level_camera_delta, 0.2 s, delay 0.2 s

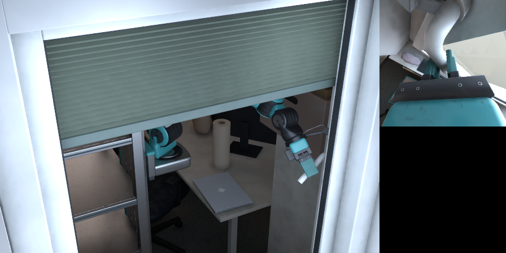R 371 791 1220, 39 70 -61, -23 -56 -79, 18. Camera 2189, -1 46 89, 100 2 0

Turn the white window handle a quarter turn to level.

R487482492482499533482
